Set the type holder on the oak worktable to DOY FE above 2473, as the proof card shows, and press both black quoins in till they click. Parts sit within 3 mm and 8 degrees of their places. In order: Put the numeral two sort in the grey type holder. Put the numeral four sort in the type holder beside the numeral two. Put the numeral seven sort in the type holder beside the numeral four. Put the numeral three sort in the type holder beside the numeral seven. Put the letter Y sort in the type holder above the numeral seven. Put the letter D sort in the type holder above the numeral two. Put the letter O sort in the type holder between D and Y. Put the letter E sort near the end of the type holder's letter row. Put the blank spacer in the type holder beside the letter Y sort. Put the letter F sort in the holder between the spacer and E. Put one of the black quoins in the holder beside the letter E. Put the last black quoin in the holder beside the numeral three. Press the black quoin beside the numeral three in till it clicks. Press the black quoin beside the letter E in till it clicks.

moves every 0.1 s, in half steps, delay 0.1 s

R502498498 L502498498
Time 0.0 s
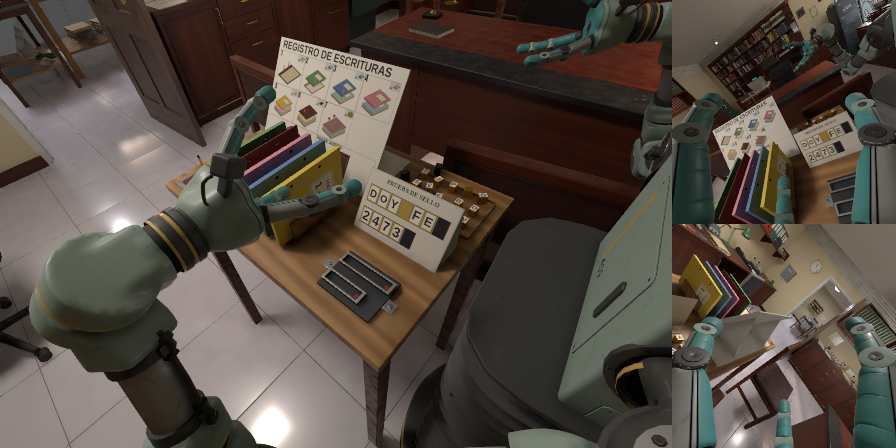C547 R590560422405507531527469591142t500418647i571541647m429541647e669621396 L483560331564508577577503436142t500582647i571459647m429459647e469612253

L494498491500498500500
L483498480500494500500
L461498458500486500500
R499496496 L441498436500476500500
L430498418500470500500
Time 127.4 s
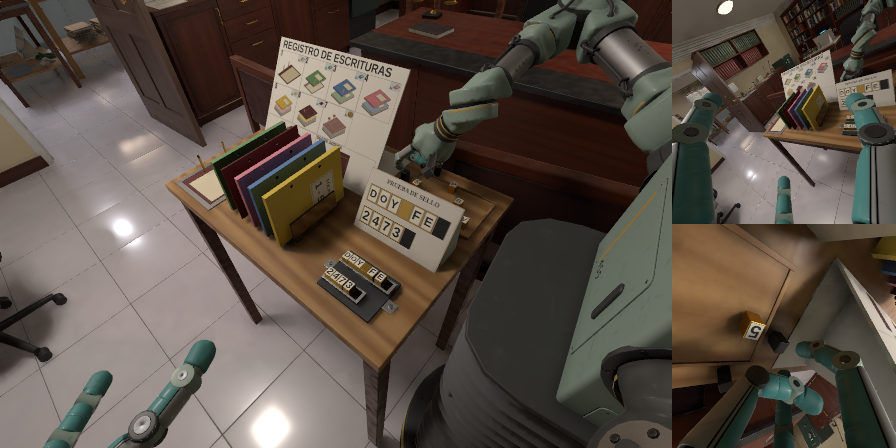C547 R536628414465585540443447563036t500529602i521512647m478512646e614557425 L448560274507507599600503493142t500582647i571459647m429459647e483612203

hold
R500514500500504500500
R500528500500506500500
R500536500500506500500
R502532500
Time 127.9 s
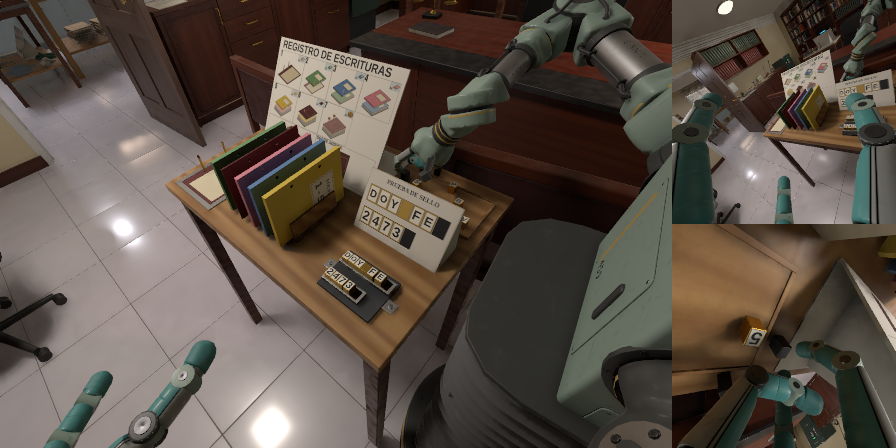C547 R535632414466585540445447565036t500529602i521512647m478512646e612559426 L448560274507507599600503493142t500582647i571459647m429459647e483612203

R502522500
R502514500
hold
hold
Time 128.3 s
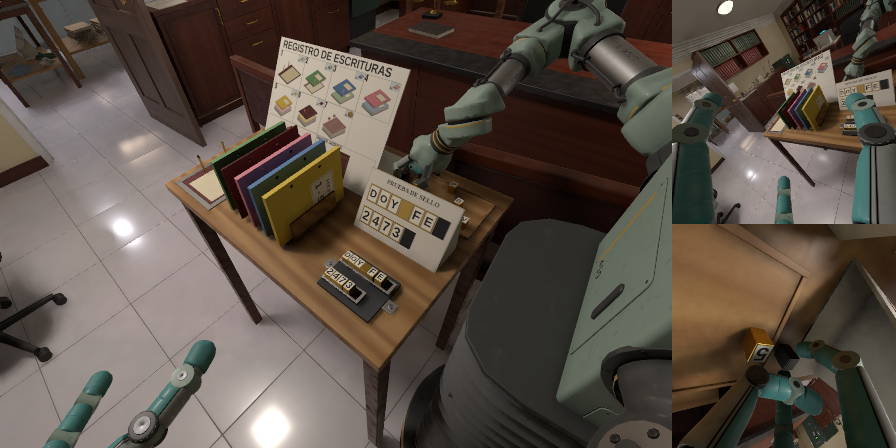C547 R535635414466585541445447565036t500529602i521512647m478512646e610561426 L448560274507507599600503493142t500582647i571459647m429459647e483612203

hold
hold
Ri497498501m503498501
hold
Ri496498500
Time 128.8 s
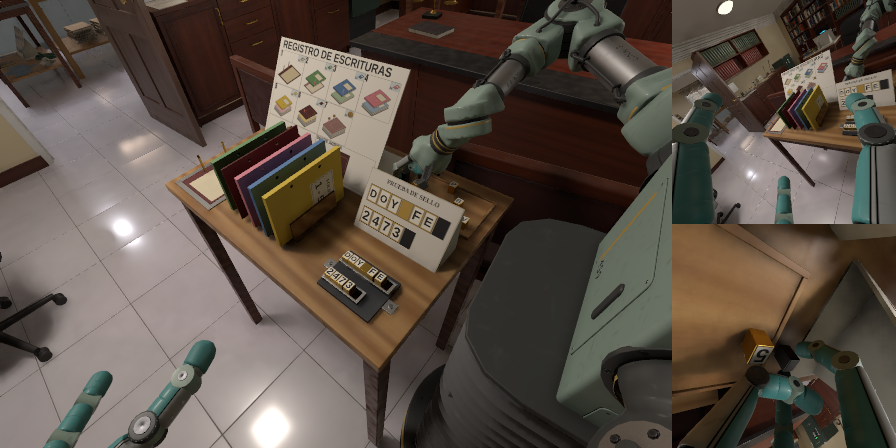C547 R535635414466585541445447565033t500529602i519511648m480511647e610561426 L448560274507507599600503493142t500582647i571459647m429459647e483612203

Ri495497499m503498500
Ri495497499m504498500
Ri496498499m504498500
Ri495498498m504498499
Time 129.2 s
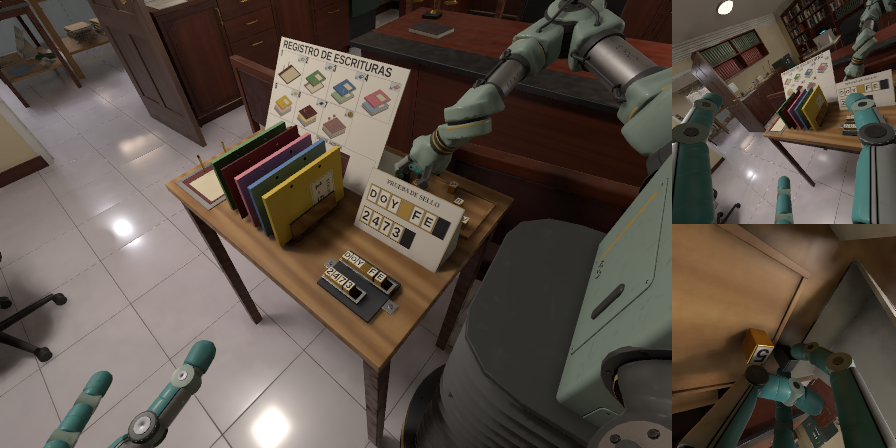C547 R535635414466585541445447565029t500529602i516508648m482510648e610561426 L448560274507507599600503493142t500582647i571459647m429459647e483612203

Ri494498498m505498499
Ri493498497m506498498
Ri492498497m507499498
Ri492499497m508499497
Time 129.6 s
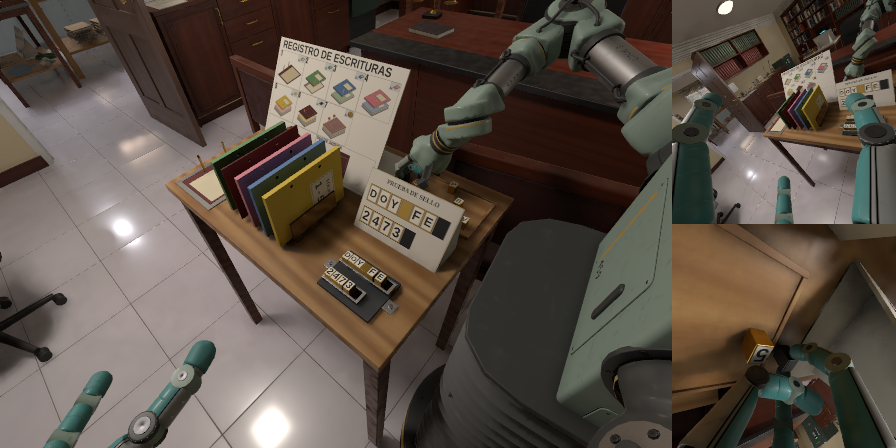C547 R535635414466585541445447565027t500529602i515508647m483509648e610561426 L448560274507507599600503493142t500582647i571459647m429459647e483612203

Ri491499497m509499497
hold
R504496499
R504480499
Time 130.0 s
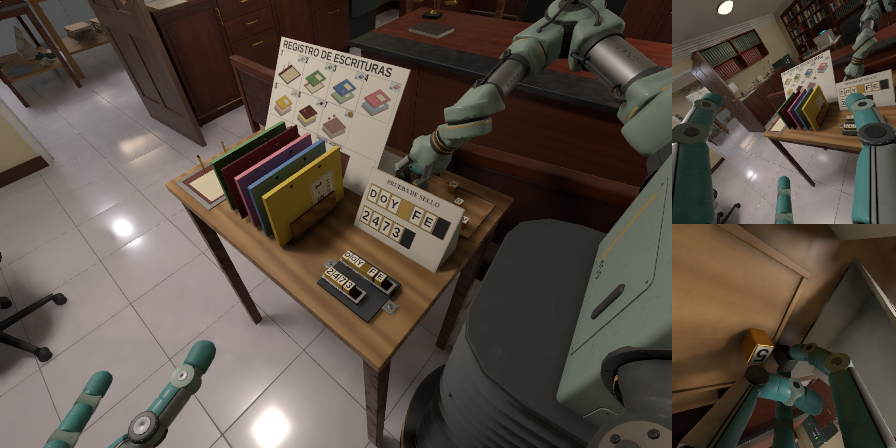C547 R535635414466585541445447565027t500529602i515508647m483509648e610561426 L448560274507507599600503493142t500582647i571459647m429459647e483612203

R504458499
R508432489498500500500
R514412473494498501500
R519392454486494502500
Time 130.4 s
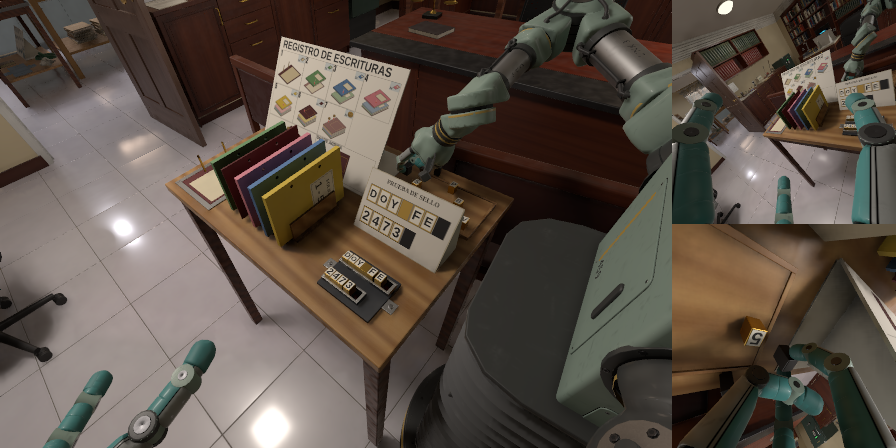C547 R536626412466585539445448565027t500529602i515508647m483509648e613555425 L448560274507507599600503493142t500582647i571459647m429459647e483612203

R519382440480492503500
R514380423476492504500
R503388406474492502500
R491406390476492502500
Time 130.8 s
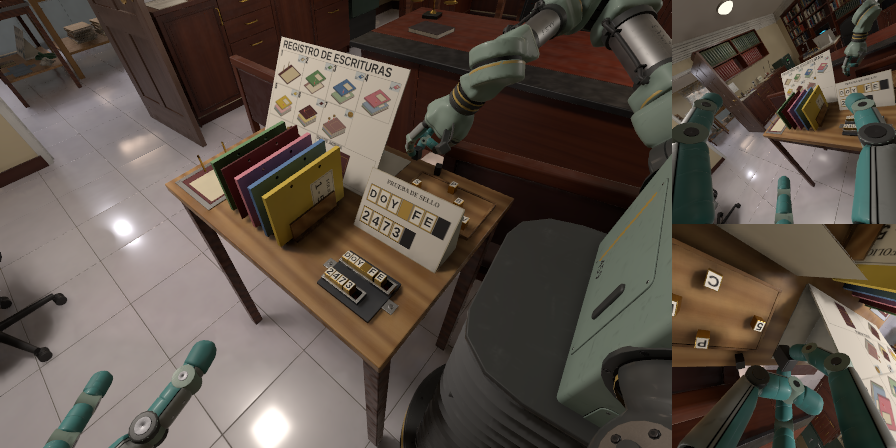C547 R538606399462589527443455569027t500529602i515508647m483509648e618546423 L448560274507507599600503493142t500582647i571459647m429459647e483612203

R481426378478492499500
R469454367
R460478363492496499500
R454504361500496500500
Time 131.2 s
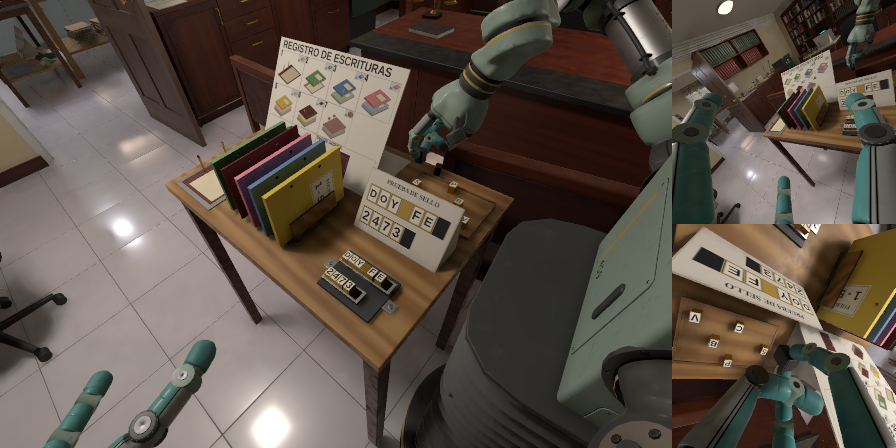C547 R533596377462591517440462571027t500529602i515508647m483509648e604537418 L448560274507507599600503493142t500582647i571459647m429459647e483612203

R452524364506498501500
R451544368510498502500
R450558374515500504500
R453574382515500506500
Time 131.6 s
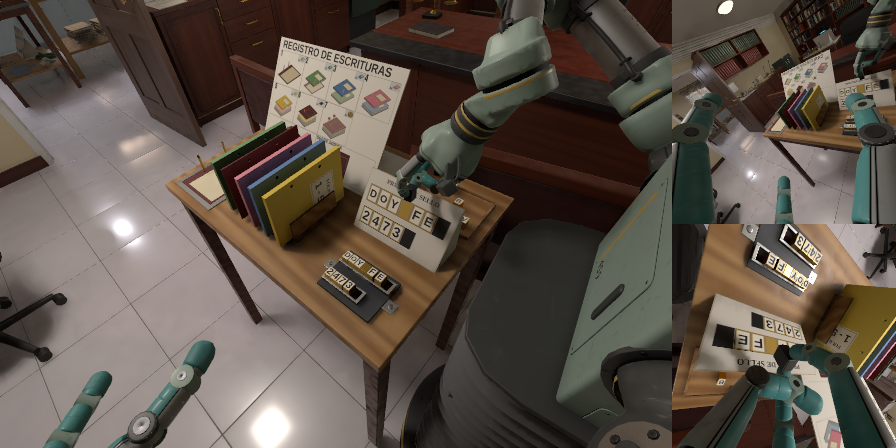C547 R524603354461589522440457568027t500529602i515508647m483509648e574532403 L448560274507507599600503493142t500582647i571459647m429459647e483612203

R456586389515498506500
R462594403511498506500
R471594418507498507500
R481578442503498506500
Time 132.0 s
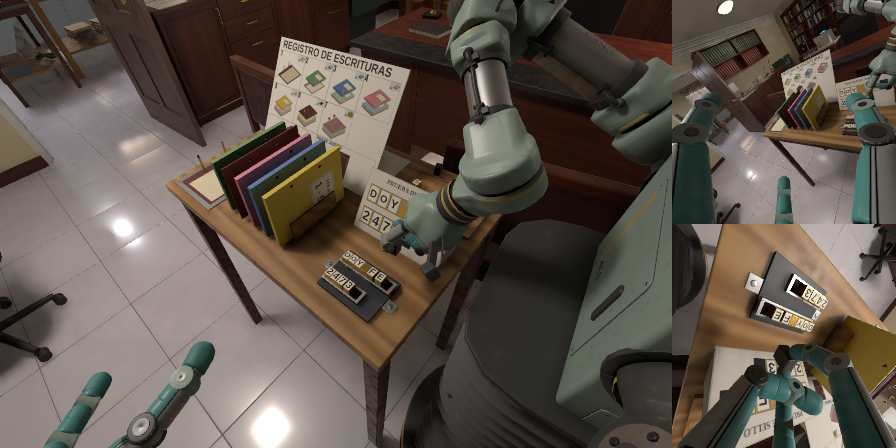C547 R517619336458586529441450564027t500529602i515508647m483509648e548538382 L448560274507507599600503493142t500582647i571459647m429459647e483612203

R490556463
R498528484
hold
R504500499
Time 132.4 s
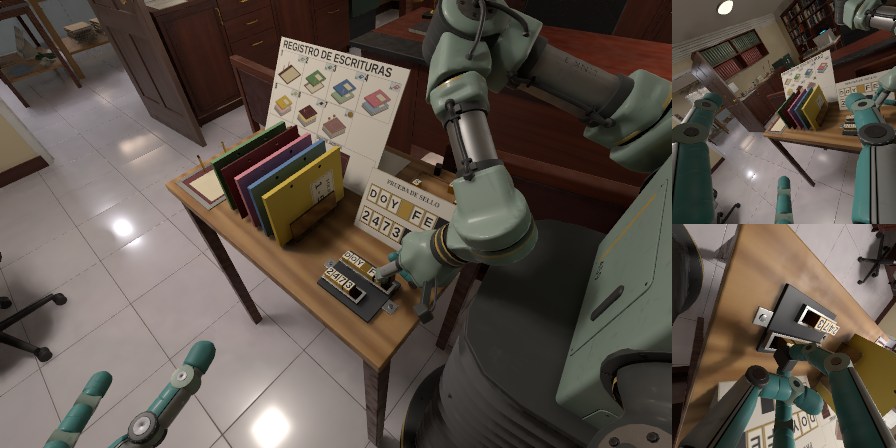C547 R515626332457586529441449563027t500529602i515508647m483509648e542543376 L448560274507507599600503493142t500582647i571459647m429459647e483612203

hold
hold
R502504498498508500500
R500512498496516503500
R502518498493516505500
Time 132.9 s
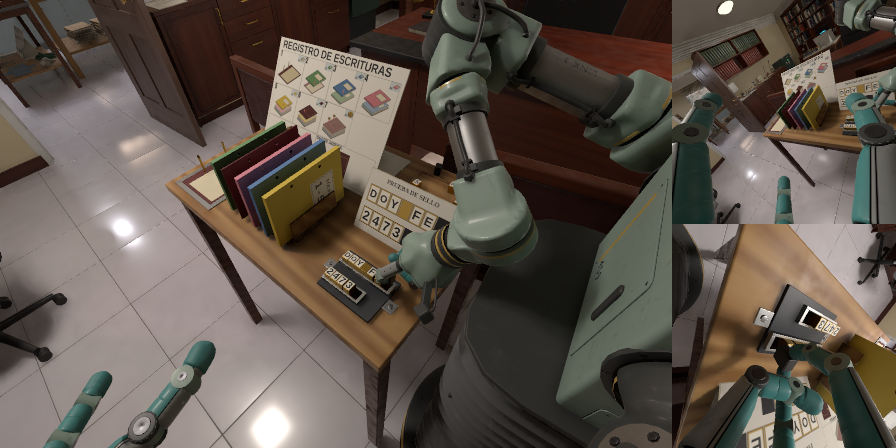C547 R515627331458586529443450565027t500529602i515508647m483509648e541544376 L448560274507507599600503493142t500582647i571459647m429459647e483612203

R502516502493508505500
R501510506495502505500
R498506510
hold
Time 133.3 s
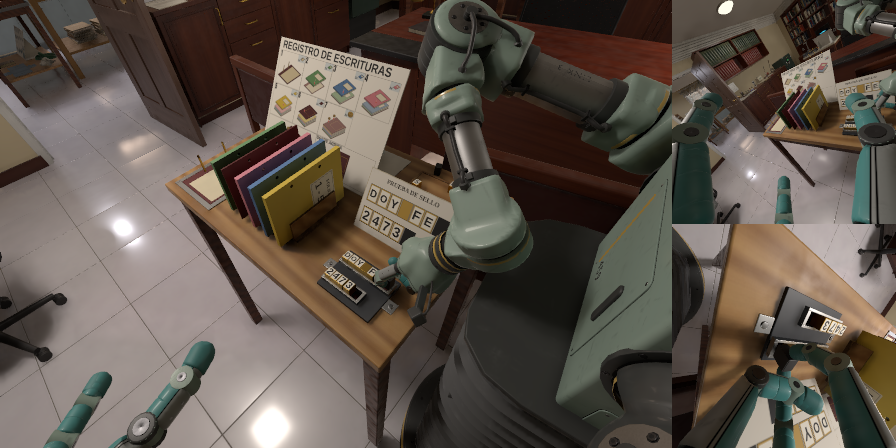C547 R515630332457586528448451570027t500529602i515508647m483509648e541547377 L448560274507507599600503493142t500582647i571459647m429459647e483612203

R500502502
R502502500
R504502499
R502504500505500495500
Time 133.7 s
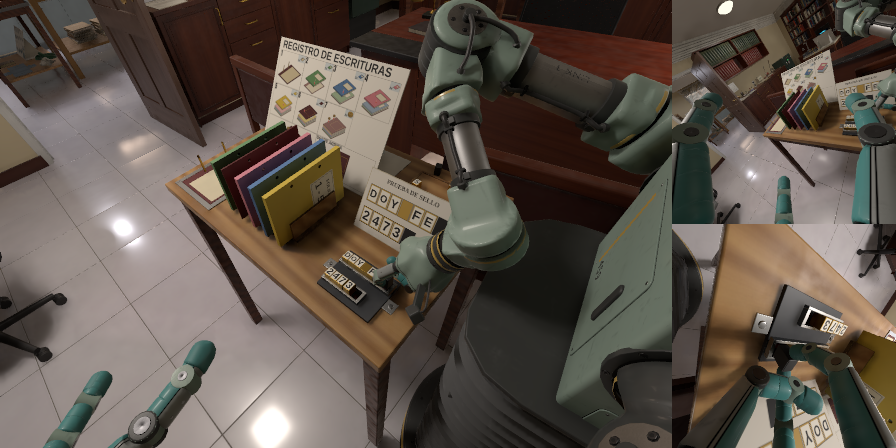C547 R514631332457586528448451570027t500529602i514508647m483509648e541547377 L448560274507507599600503493142t500582647i571459647m429459647e483612203

R502506498511500490500
R499506494516500485500
R497506494518500483500
R499504496514500486500
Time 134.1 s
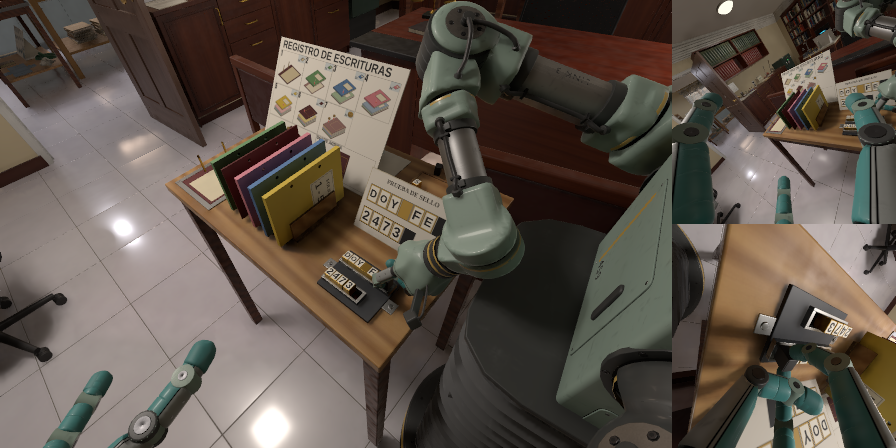C547 R514632332462586534445449566027t500529602i514508647m483509648e539547372 L448560274507507599600503493142t500582647i571459647m429459647e483612203

hold
R502498500
hold
hold
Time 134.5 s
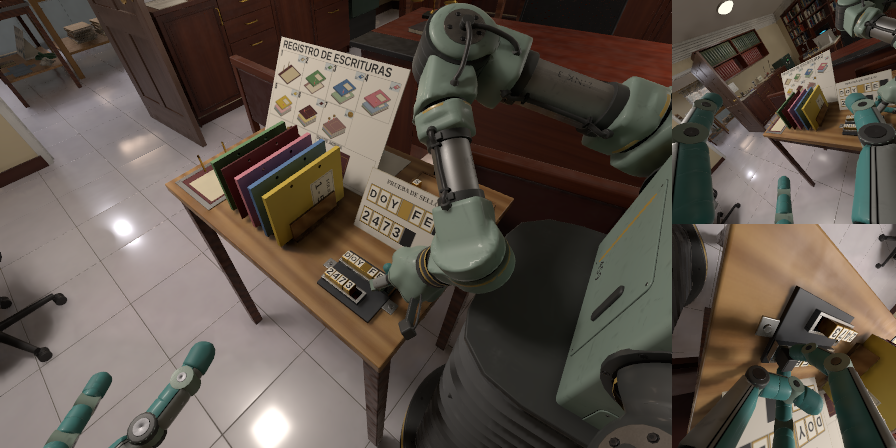C547 R514633332466586538442449564027t500529602i514508647m483509648e538546370 L448560274507507599600503493142t500582647i571459647m429459647e483612203

Ri503502500m496502500
Rm497502499
hold
Ri503502499m497502500
